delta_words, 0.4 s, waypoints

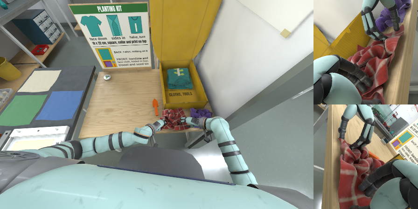R 172 645 250, -23 97 13, -83 -26 49, 26, tips 13 21 104, 18 59 105, 3 59 105. L 27 646 237, 18 96 19, -64 26 -72, 23, tips 13 -23 104, 18 -58 105, 3 -59 105. Base. Head 7 55. Camera 1442, -1 85 53, 100 1 0

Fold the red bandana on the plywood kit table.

R right 4 down 2 near 1 tipaway 0 open 1t500499500i500500500m500500500 L left 21 down 3 away 2 tipaway 0 open 10t497510502i500500500m500500500 B500500500
